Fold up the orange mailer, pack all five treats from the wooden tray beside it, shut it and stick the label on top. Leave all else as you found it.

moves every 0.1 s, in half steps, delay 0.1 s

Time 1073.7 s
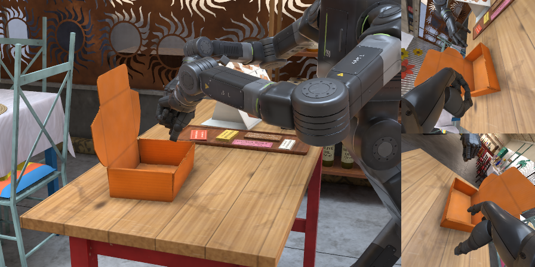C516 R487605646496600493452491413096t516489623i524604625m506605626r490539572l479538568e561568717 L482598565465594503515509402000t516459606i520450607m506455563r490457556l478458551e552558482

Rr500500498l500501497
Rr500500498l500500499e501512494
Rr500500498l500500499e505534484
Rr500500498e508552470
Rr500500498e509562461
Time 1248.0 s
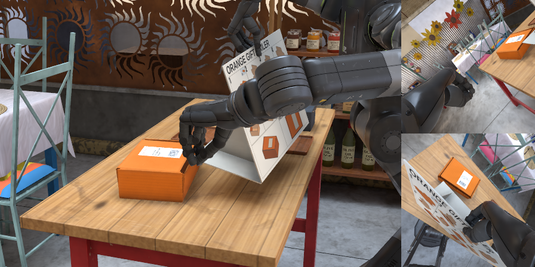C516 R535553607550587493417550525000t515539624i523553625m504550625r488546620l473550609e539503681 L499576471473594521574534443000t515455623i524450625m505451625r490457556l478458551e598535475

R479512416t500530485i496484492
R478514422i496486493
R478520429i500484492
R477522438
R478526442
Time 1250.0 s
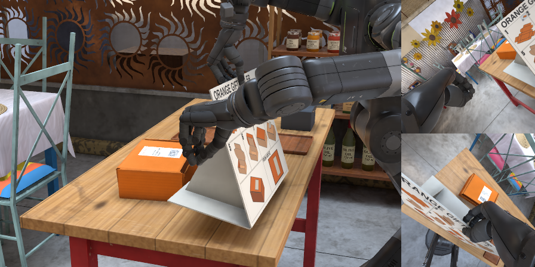C516 R522566570549587493417549525000t515538624i526550624m504551625r488549620l473550609e538512646 L499576471473594521574534443000t515455623i524450625m505451625r490457556l478458551e598535475

hold
R506508501500498500500
R509520499
R513528498500496500500
R512526499t503530485i496482490r501496498
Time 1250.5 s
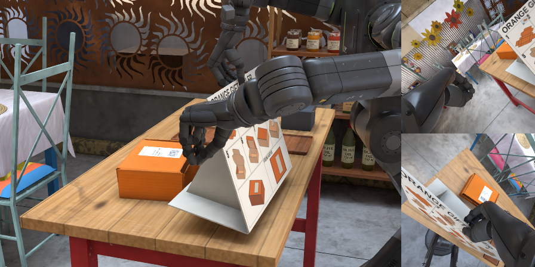C516 R523568570549587493417549524000t515539624i523552624m504551625r488548620l473550609e538514646 L499576471473594521574534443000t515455623i524450625m505451625r490457556l478458551e598535475

R507524500499496498500
R500520503
R490516507
R484512509500500497500
R480512510499500496500
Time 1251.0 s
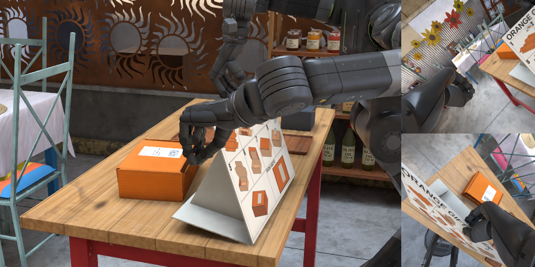C516 R523574570550586494416550522000t515539624i521552624m504551625r488548620l473550609e537517646 L499576471473594521574534443000t515455623i524450625m505451625r490457556l478458551e598535475

R480512510499500496500t504530485i498483491r501497499
R481512509498500497500
R483512507498500497500
R483512507499500496500
R483512507499500496500
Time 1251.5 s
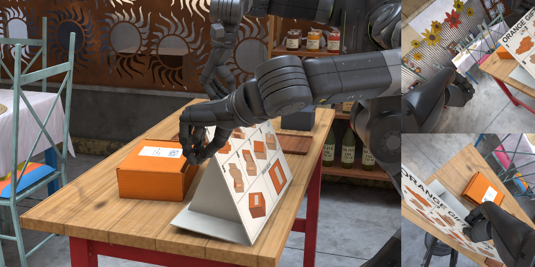C516 R517577572553584493418553522000t515539624i522551624m504551625r488548620l473550609e536520646 L499575471473594521574534443000t515455623i524450625m505451625r490457556l478458551e598535475

R486512508
R488510507499500498500
R492506506
R498502504499502498500
hold
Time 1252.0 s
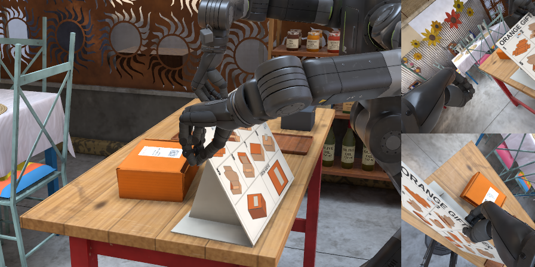C516 R513580573555583493419555521000t515539624i522552624m504551625r488549620l473550609e536523646 L499576471473594521574534443000t515455623i524450625m505451625r490457556l478458551e598535475

hold
Rt502516494i498491496m500497498r500498499 Lt501494498i498503499m500502498r500500501l500500501
Rt500501500i500499500m500499500r500499500 Lt500510501i501489502m501488501r500502503l500500503
Rt500499500i500501500m500501500r500501500l500501500 Lt500528502i501473501m501474502r500501505l501502506
Rt500499500i501501500m500502500r500502500l500502500 Lt500536502i500469500m501471502r500502505l501502507
Rt500499499i500502499m500503499r500503500l500503500 Lt500526501i499478499m500481500r500501504
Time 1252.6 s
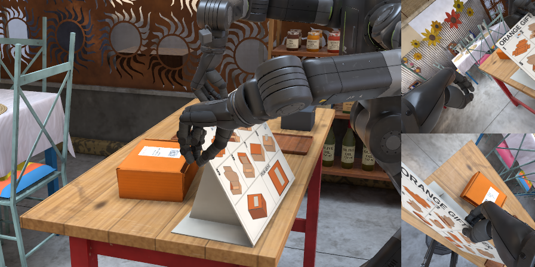C516 R513580573555583492420556522001t514537624i522553625m504552625r488550621l473550608e536523646 L499576471473594521574534443024t515472625i525433627m506433627r490459560l478460555e598535475

Rt500498500i500503500m500503500r500503500l500504500 Lt500512499i499489499m500488499r500500502l501501503
Rt500492499i500510500m500511500r500511500l499513500 Lm500494499r500500502l500500501
Rt501487500i500516501m500515500r500516501l499517501 Lr500500502l500500501
Rt501484500i499519501m500518500r500519501l499519501 Lr500500502
R502498503t500483501i499519501m501514501r500519501l499517501 Lr500500502
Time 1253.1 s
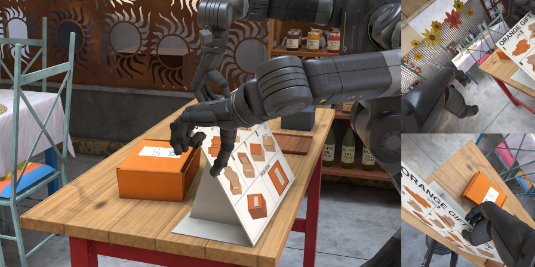C516 R514580573555583492420556522024t515527624i522567625m504565625r488564621l472566609e536523646 L499576471473594521574534443059t515490624i524416626m506416626r490459564l478461559e598535475

Rt500486500i499514500m500515500l500515500
Rt500491500m500510500r499511500l501510499
Ri500503500l501506499
hold
Rr500501500
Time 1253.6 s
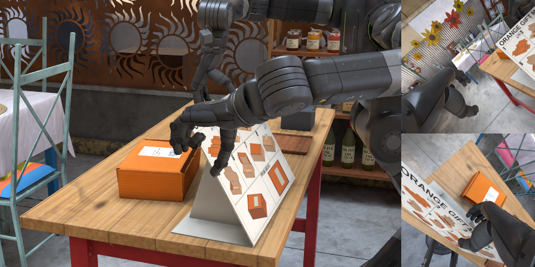C516 R514580573555583492420556522058t515510624i521584625m504583625r487584622l472585609e536523647 L499576471473594521574534443060t515491624i524416626m506416626r490459566l478461560e598535475

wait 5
R495486504
R484466509
R478448514
R476442518
R478446528
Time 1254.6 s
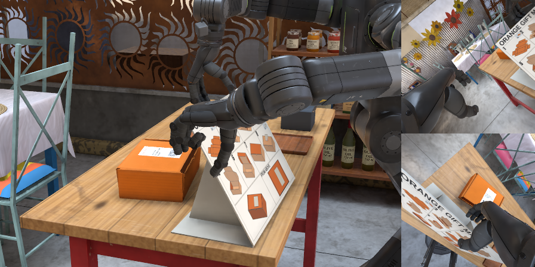C516 R510573574555583492420556522059t515510624i521584625m504583625r487584622l472586609e536519647 L499576471473594521574534443060t515491624i524416626m506416626r490459566l478461560e598535475

R485454541500498500500
R491460559e496472545
R500468574500498500500
R507474591500498500500
R514478601500496500500
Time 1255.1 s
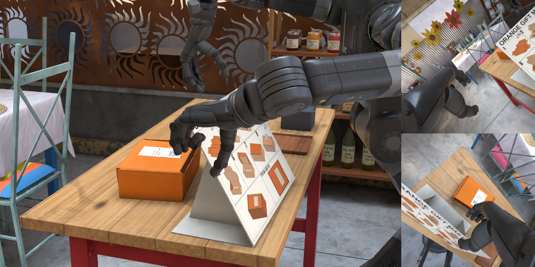C516 R507563587555583493420555521059t515510624i521584625m504583625r487584622l472586609e535514661 L499576471473594521574534443060t515491624i524416626m506416626r490459566l478461560e598535475

R516482607
R517482609e509488600
R517482609500498500500e515488598
R517482609500496500500e521490596
R517484609e525496593
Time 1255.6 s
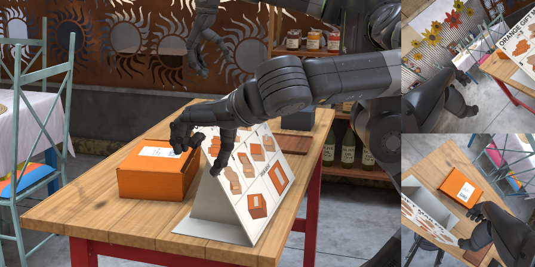C516 R511559613555583494419555519059t515510624i521584625m504583625r487584622l472586609e538511687 L499575471473594521574534443060t515491624i524416626m506416626r490459566l478461560e598535475

R518484606502496499500
R516484607
R516482607500496500500
R516482607
R516484607500496500500
